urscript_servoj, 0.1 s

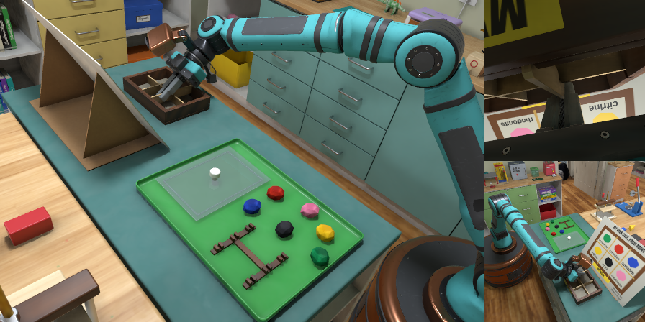R joints 43 36 72 55 67 -96, 888 -535 41, 67 41 -62, -53 85 0, 3. Base. Camera 910 406 600, -22 -74 -63, -98 18 12
servoj([0.7454, 0.6265, 1.2613, 0.9630, 1.1615, -1.6706])
rq_move(247)
set_base([0.000, 0.000, 0.0000])

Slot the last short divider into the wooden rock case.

servoj([0.7455, 0.6290, 1.2681, 0.9658, 1.1566, -1.6782])
rq_move(254)
set_base([0.000, 0.000, 0.0001])
